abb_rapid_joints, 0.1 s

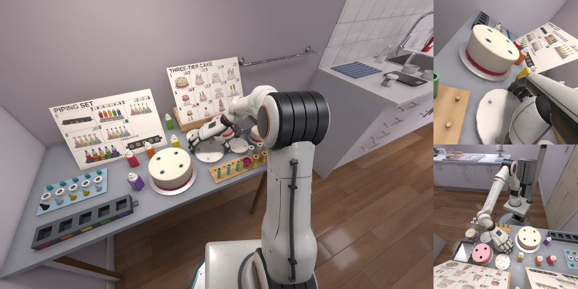R joints -3 27 98 25 69 -128, 601 161 813, 1 0 -100, 6 100 0, 136, tips 21 -27 168, 30 160 169, 6 161 171, -18 162 166, -40 158 139. Torso joints 392. Base. Camera 22 153 1460, 70 -3 -72, -5 -100 0
MoveAbsJ [-2.7,26.8,98.4,25.3,69.1,-128.1], vmax, fine, tool0;
g_MoveTo 136.3;
Set_thumb [21.2,-27.2,167.6];
Set_index [29.8,160.4,169.5];
Set_middle [5.8,161.4,170.6];
Set_ring [-17.7,161.6,165.6];
Set_little [-39.7,157.6,138.6];
Set_torso [391.5];
Set_base [0.0,0.0,0.0];

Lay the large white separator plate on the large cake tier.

MoveAbsJ [-2.9,26.8,98.1,24.9,69.1,-127.7], vmax, fine, tool0;
Set_thumb [21.3,-27.1,167.4];
Set_index [29.8,160.3,169.0];
Set_middle [6.3,160.8,170.7];
Set_ring [-17.8,161.9,165.2];
Set_little [-39.8,159.1,138.2];
Set_base [-0.1,0.0,0.0];
